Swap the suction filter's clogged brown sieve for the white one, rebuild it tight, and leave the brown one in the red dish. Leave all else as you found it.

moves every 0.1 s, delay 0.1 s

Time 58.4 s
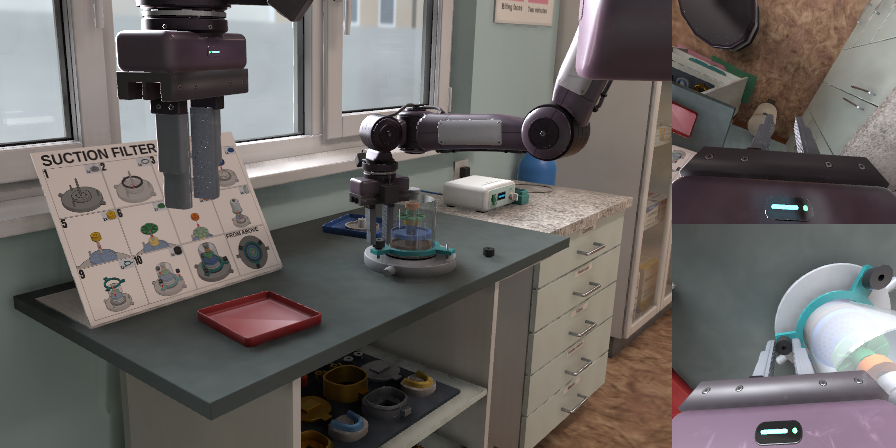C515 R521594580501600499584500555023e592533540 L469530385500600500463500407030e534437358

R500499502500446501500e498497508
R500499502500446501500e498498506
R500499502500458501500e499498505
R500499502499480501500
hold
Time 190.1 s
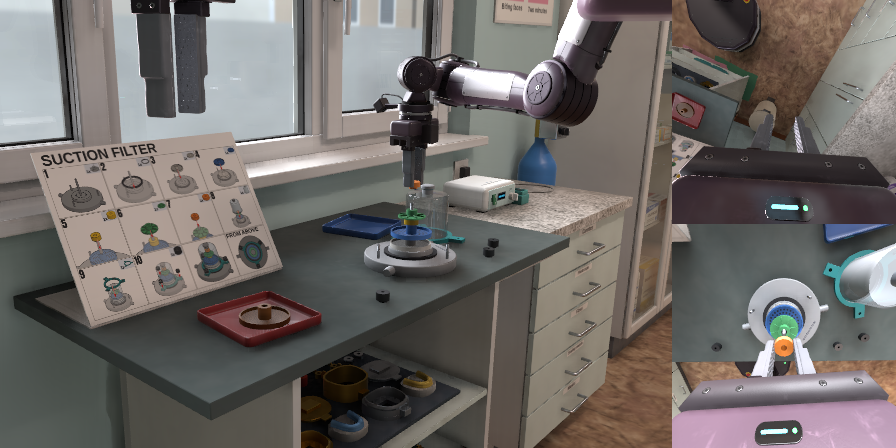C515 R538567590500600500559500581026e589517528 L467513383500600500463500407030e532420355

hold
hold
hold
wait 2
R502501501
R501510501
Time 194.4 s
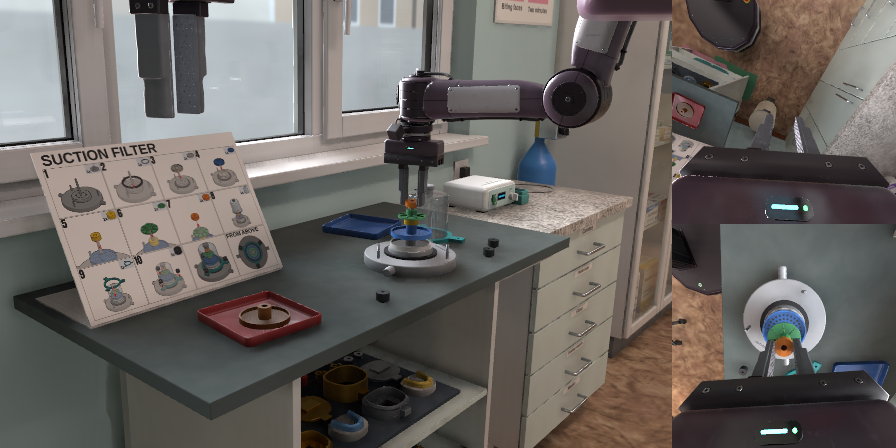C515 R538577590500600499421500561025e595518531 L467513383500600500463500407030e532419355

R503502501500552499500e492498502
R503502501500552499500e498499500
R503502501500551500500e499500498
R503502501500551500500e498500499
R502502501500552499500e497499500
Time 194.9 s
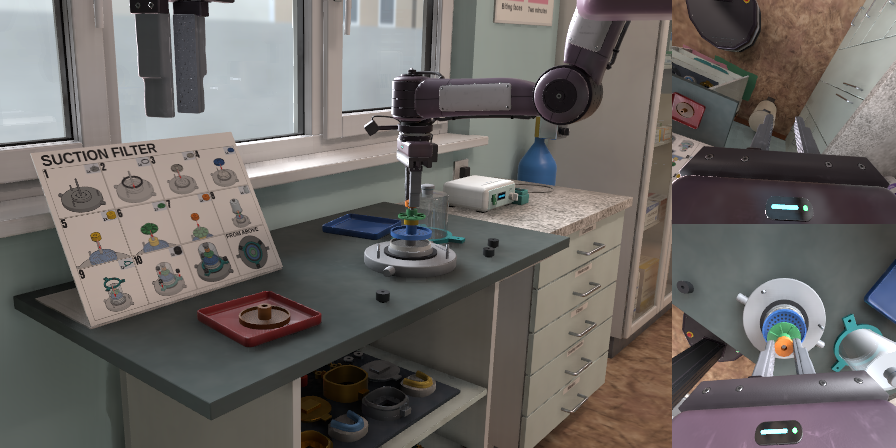C515 R538577590500600500497500600025e594518532 L467513383500600500463500407030e532419355

R502502501500552499500e498499500
R502502501500552500500e497500499
R502502500500548500500e497500499
R502502500500530499500
hold
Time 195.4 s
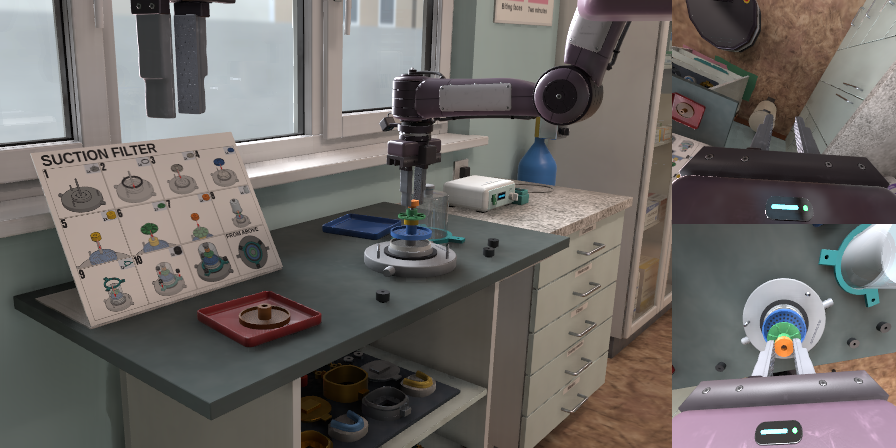C515 R538577590499600500581500559025e593518532 L467513383500600500463500407030e532420355

hold
R502502501499500500515
R502502500499500500513
hold
hold
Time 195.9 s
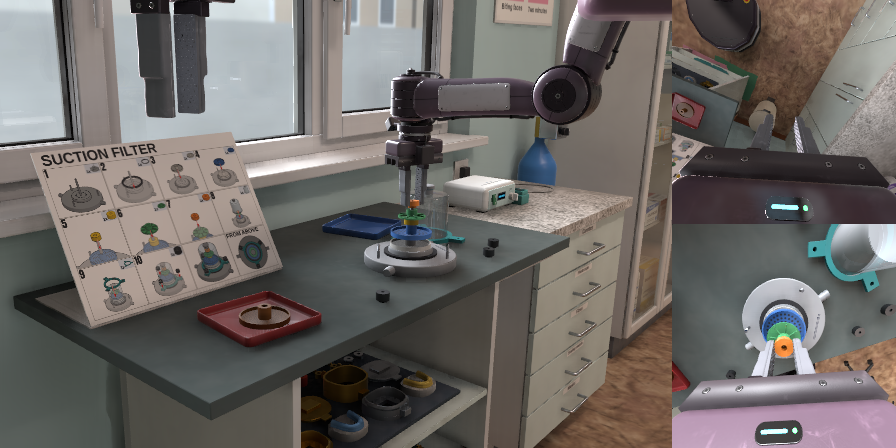C515 R538577590500600500586500552025e593517533 L467513383500600500463500407030e532420355

hold
hold
R501499500500496501500
R501499501500477501500
R501499501500457500500
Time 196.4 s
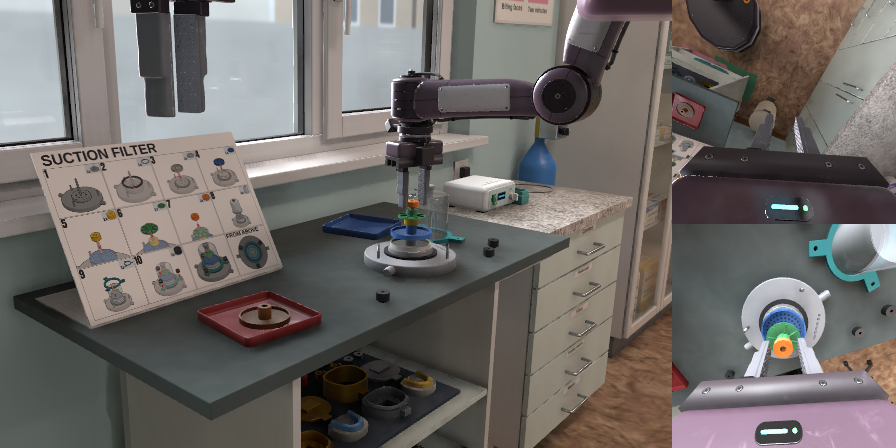C515 R538578590500600500582500558038e594518532 L467513383500600500463500407030e532420355

R502500501500448500500
R502500500500446501500
R501500500500446501500
R501500501500447501500
R501500500500447500500
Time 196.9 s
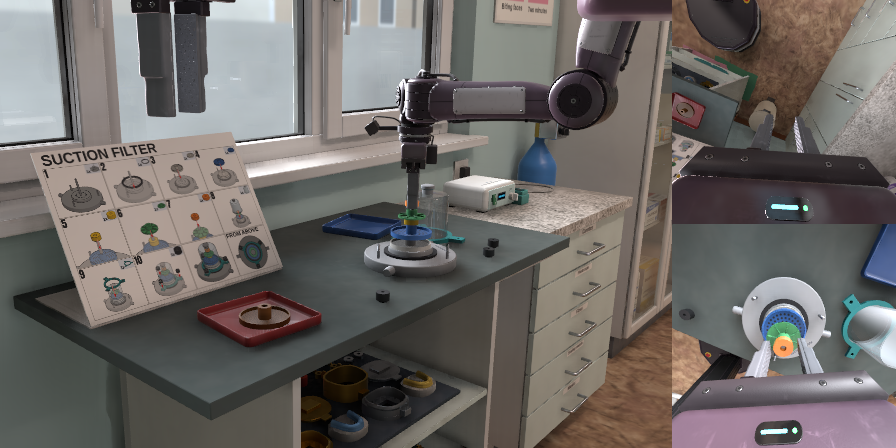C515 R538578590500600500504500600038e599519530 L467513383500600500463500407030e532420355

R501499500500446500500
R502499501500446501500
R501500501499447501500
R501500501499447500500
R501500500500446500500
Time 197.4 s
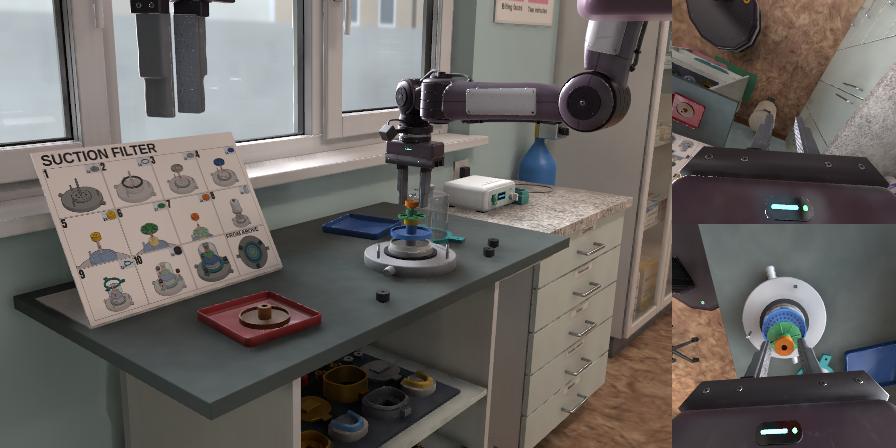C515 R538578590500600500416500554038e603520528 L467513383500600500463500407030e532420355

R501500500500446501500
R501500500500447501500
R501500500500447500500
R502500501500446500500
R502499501499446500500
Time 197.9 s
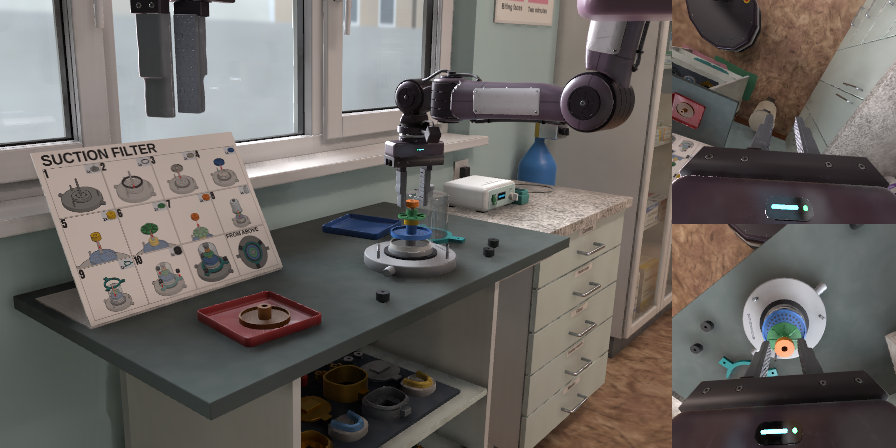C515 R538578590500600501411501454038e604520527 L467513383500600500463500407030e532420355

R501499500499447500500
R501500501500447500500e493498510
R501500501500446501500
R501500500499446500500
R501499500500447500500
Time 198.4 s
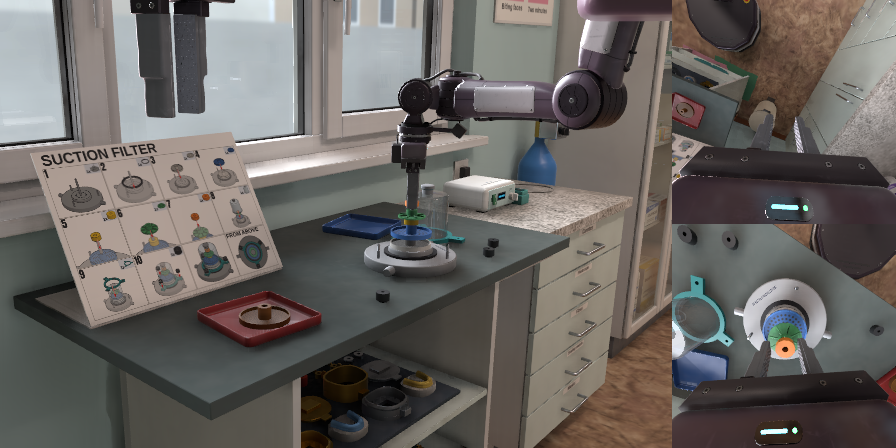C515 R538578590500600500506500400038e600519531 L467513383500600500463500407030e532420355

R501499501500447500500
R501500500499446500500
R501499501499446501500
R502499501500447501500e498497508
R501499501500447500500e500499502
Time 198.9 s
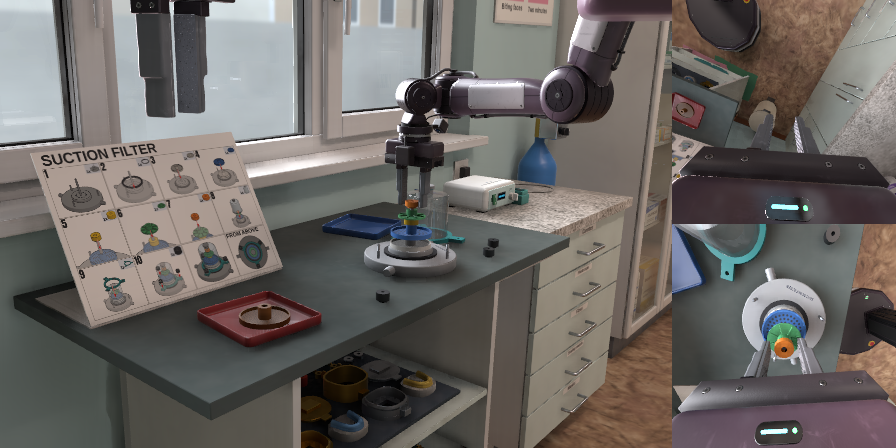C515 R538578590500600500584500446038e598518537 L467513383500600500463500407030e532420355

R501500499500446500500e499500500
R501499500500446500500e499500501
R502499500500450500500e500500501
R501499500500469501500
R501500501
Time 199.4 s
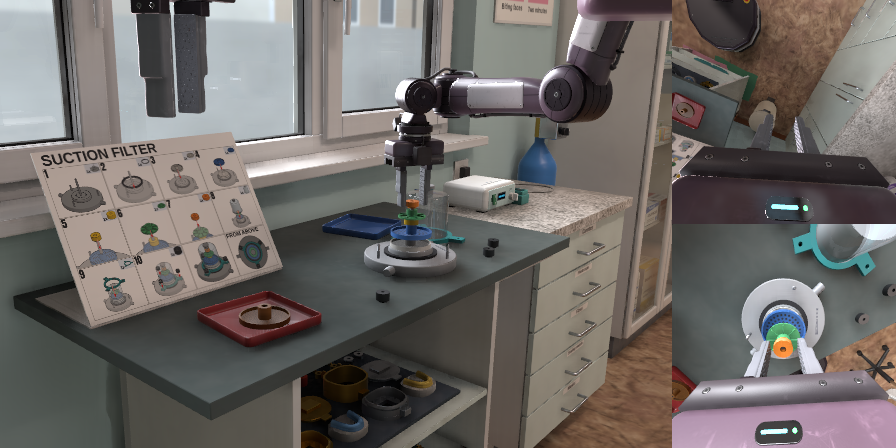C515 R538577590500600500590500544038e598518537 L467513383500600500463500407030e532420355

R502500501500499500500
hold
R501499500500500500477
hold
hold
hold
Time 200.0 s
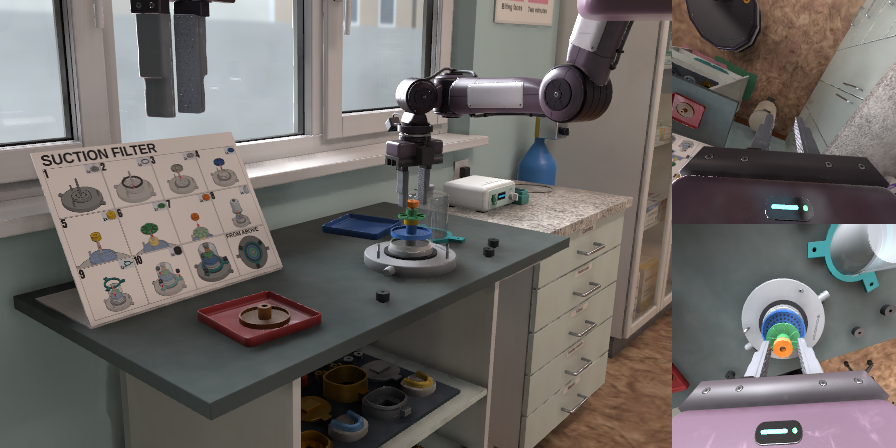C515 R538577590500600500586500552038e598517537 L467513383500600500463500407030e532420355

hold
hold
R502500501500504500500
R502500501500522500500
R502500501500541500500
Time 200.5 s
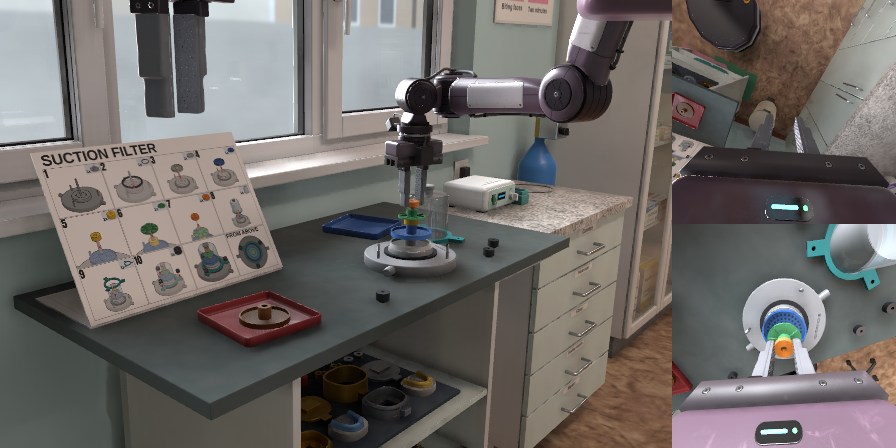C515 R538577590500600500589500545025e598518537 L467513383500600500463500407030e532420355

R502500501500549500500
R502500501500551500500
R502500501500551500500
R502500501500551500500
R502500501500550500500
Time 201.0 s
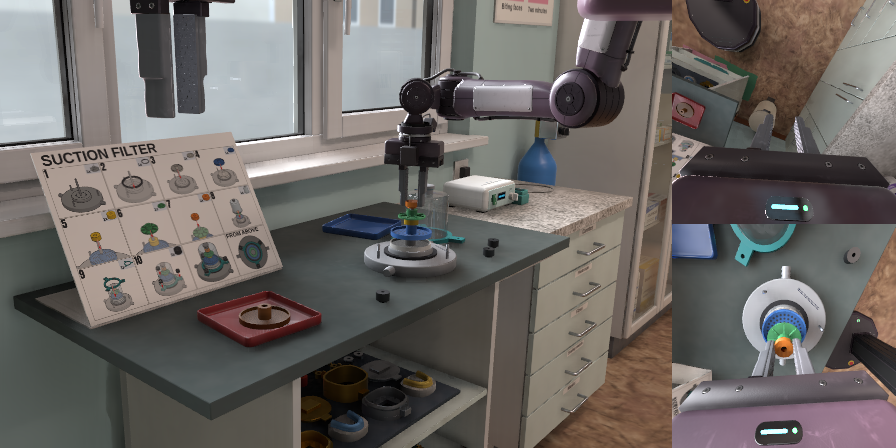C515 R538577590500600500589500454025e601519531 L467513383500600500463500407030e532419355

R502500501500550500500
R502500501500550500500
R502500502500550500500
R502500502500550500500
R502500502500551500500
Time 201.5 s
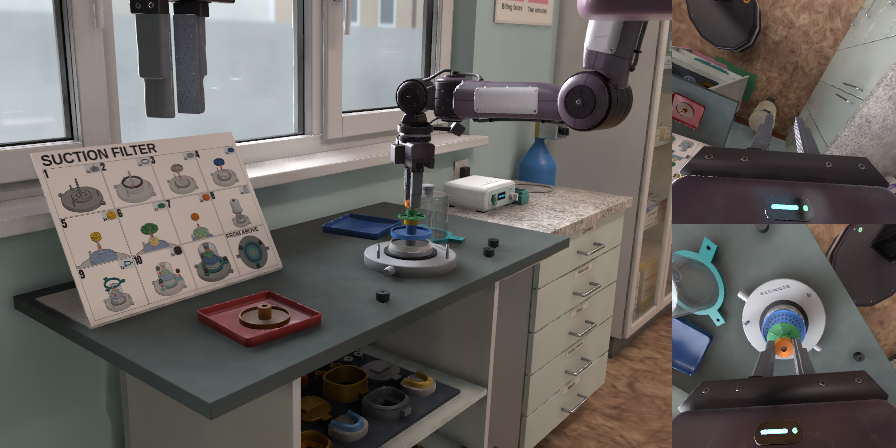C515 R538578590500600500501500400025e603520527 L467513383500600500463500407030e532419355

R502500502500551500500
R502500502500550500500
R502500502500550500500
R502500502500550500500
R502500502500550500500
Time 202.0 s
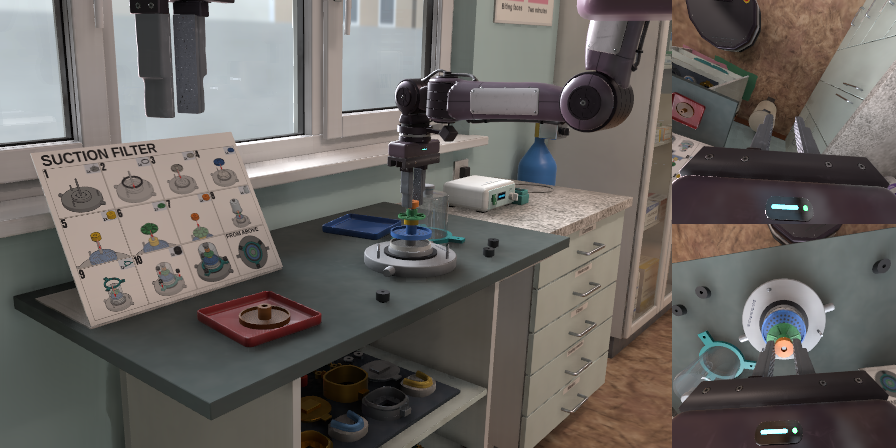C515 R538578590500600500417500444025e603520527 L467513383500600500463500407030e532419355

R502500502500550500500
R502500503500551500500
R502500503500551499500
R502500503500550499500
R503500503500550500500
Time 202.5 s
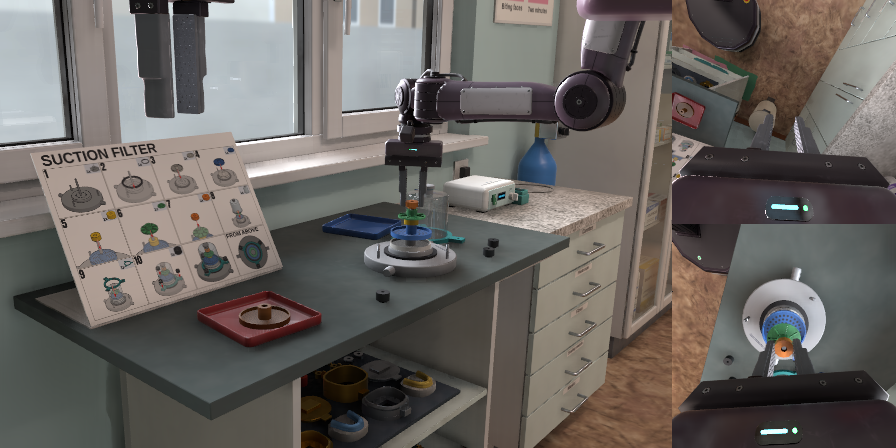C515 R538578590500600500404500528025e601519528 L467513383500600500463500407030e532419355

R503500502500550500500
R503500502500551499500
R503500502500550499500
R503500502500550500500
R503500502500550500500e487496505
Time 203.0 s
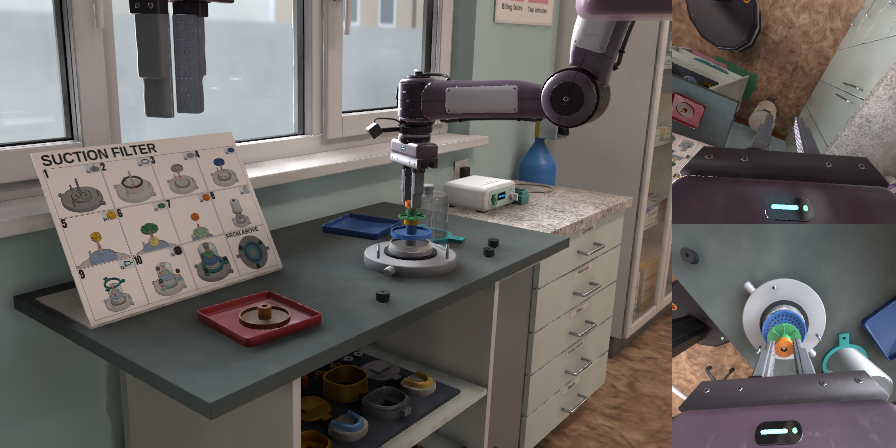C515 R538578590500600500470500595025e596518531 L467513383500600500463500407030e532420355

R503500502500550499500e491497504
R503500502500550500500e496498502
R503500502500551500500e499500502
R503500501500551499500e498499503
R503500501500546499500e498499502
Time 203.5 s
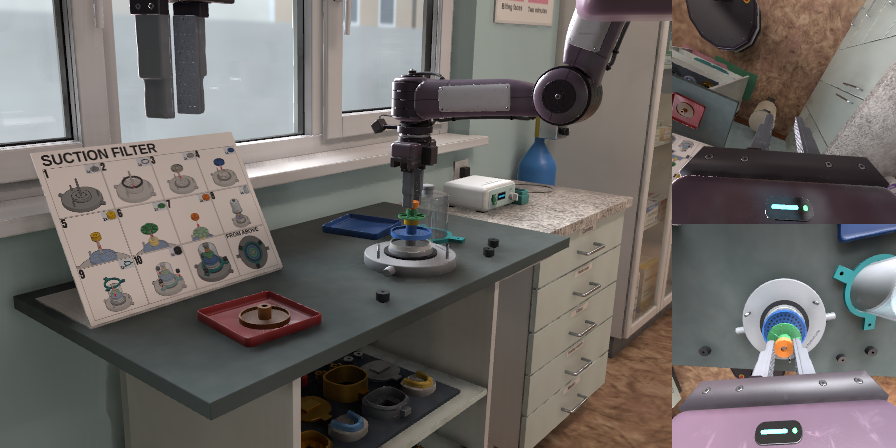C515 R538578590500600500570500571025e593518531 L467513383500600500463500407030e532420355

R503500501500528500500
R503500501500509500500
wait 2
R503500501500499500514
R503500501500499500513
hold
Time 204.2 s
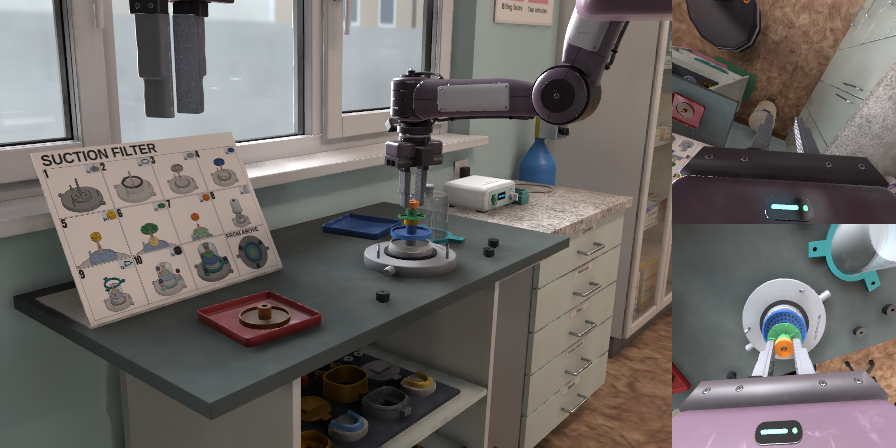C515 R538578590500600500586500551025e593518531 L467513383500600500463500407030e532420355

hold
hold
hold
R500500500499487500500
R500500500500465500500
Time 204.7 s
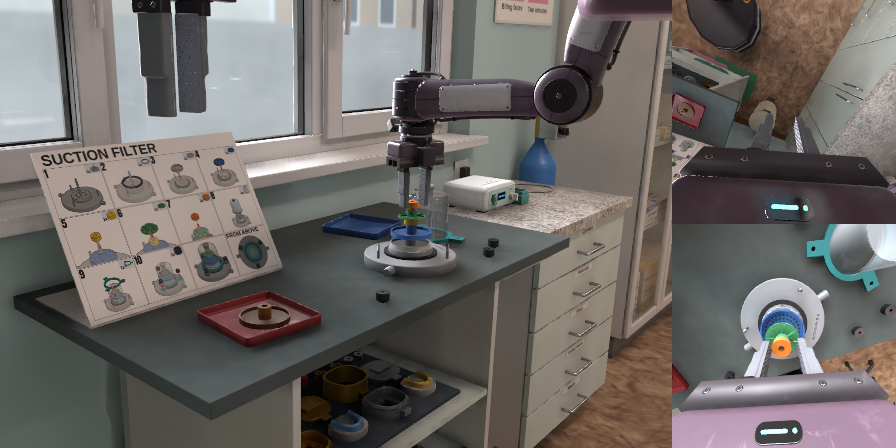C515 R538578590500600500584500554038e593518531 L467513383500600500463500407030e532420355

R501499501500450500500
R502499501500445500500
R502499501500445501500
R502500500500446501500
R501500500500446500500
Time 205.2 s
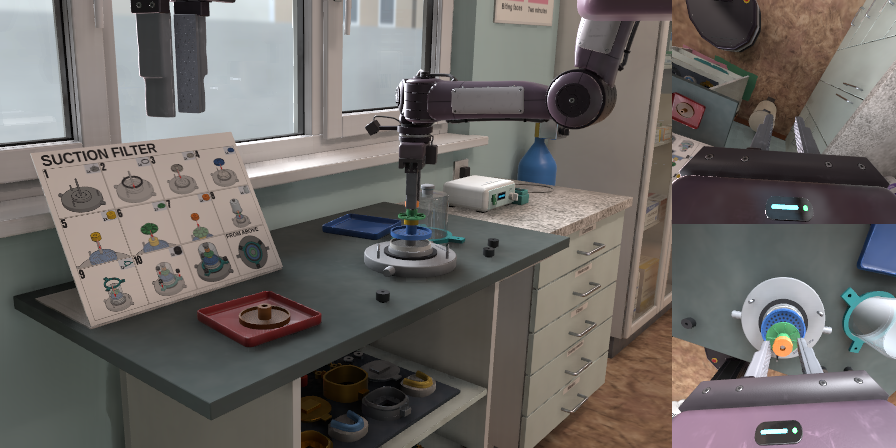C515 R538578590500600500514500599038e599519530 L467513383500600500463500407030e532420355

R501500501500446500500
R501500501499446501500
R501500500499446501500
R501499500500445500500
R501499501500445500500
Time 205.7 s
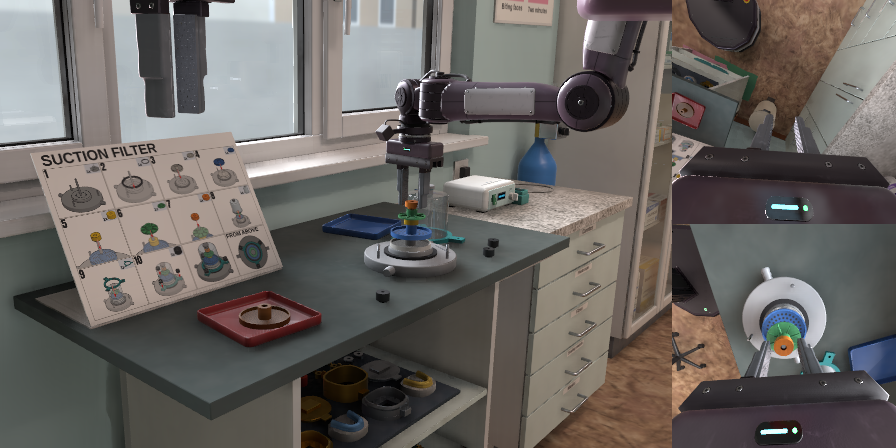C515 R538578590500600500414500551038e603520528 L467513383500600500463500407030e532419355

R502500501500446501500
R501501500499446501500
R501500500499446500500
R501499500500446500500
R501500501500446500500
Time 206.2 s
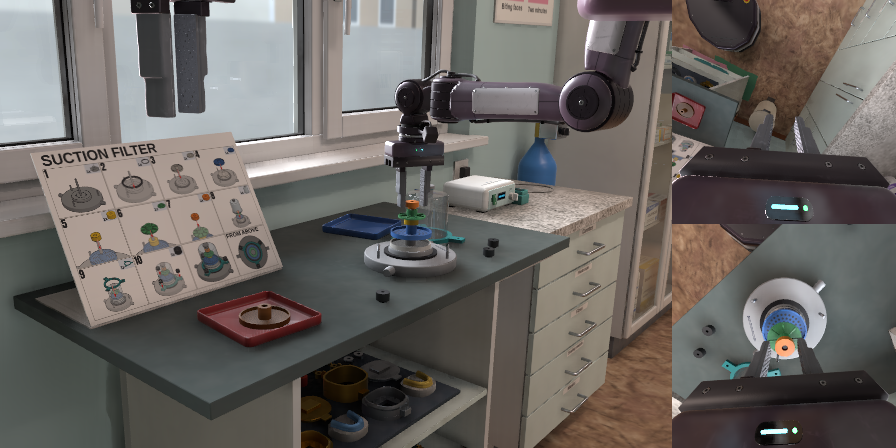C515 R538578590500600500413500450038e603520527 L467513383500600500463500407030e532420355

R501500501500445500500
R501499501500445501500
R501499500499446501500e492498510
R501500500499446500500
R502500501500446500500
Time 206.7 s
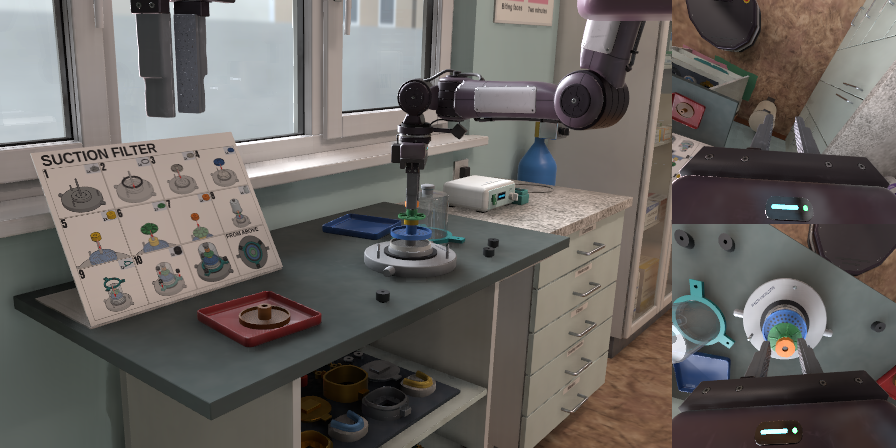C515 R538578590500600500491500400038e601519530 L467513383500600500463500407030e532419355

R501499501500446500500
R501500500500446500500
R501499500500446500500
R502500500499445500500e496498507
R501500501499446500500e497499501
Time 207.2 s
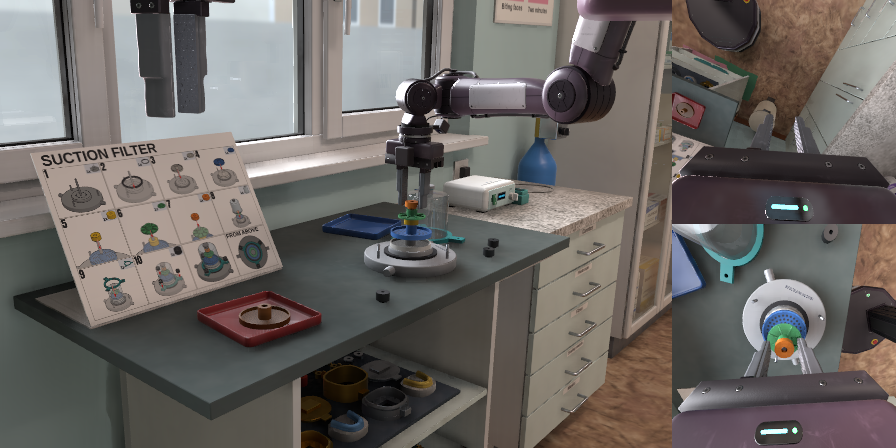C515 R538578590500600501588500453038e599518537 L467513383500600500463500407030e532420355

R501499500500446501500e498500500
R501499500500445501500e499500501
R501500500500445500500e499499502
R501499500500445500500e499499502
R502499501500445500500e499499501
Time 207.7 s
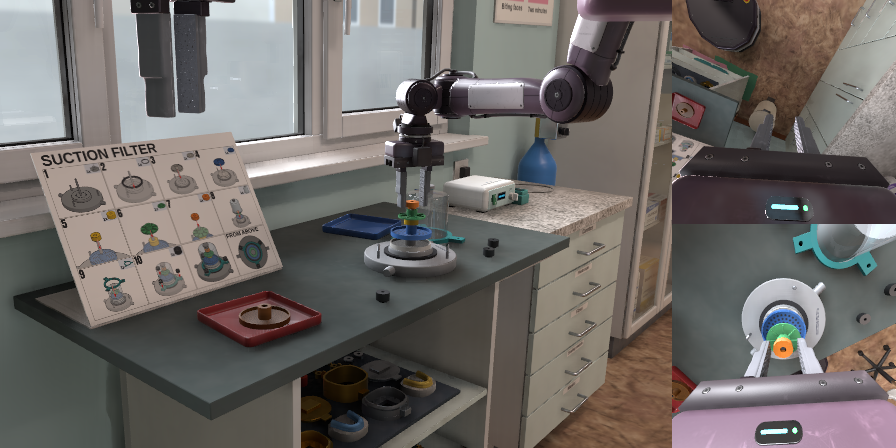C515 R538578590500600500589500545038e598518537 L467513383500600500463500407030e532420355

R501499500500458500500
R501500500500481500500
hold
hold
hold
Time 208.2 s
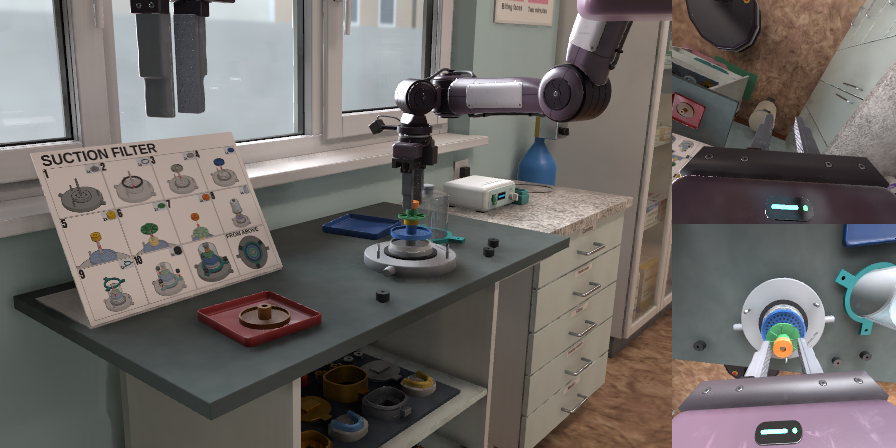C515 R538578590500600500549500587038e598517538 L467513383500600500463500407030e532420355

hold
R502499500
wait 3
R502499500500500501478
hold
R501500500
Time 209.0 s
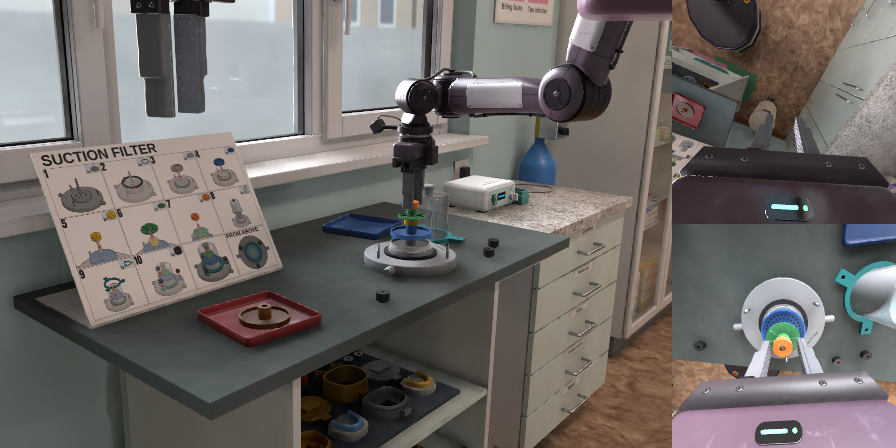C515 R538578590500600500549500587038e598517538 L467513383500600500463500407030e532420355

Re499500499
hold
hold
R502500501500512500500
R502500501500533499500
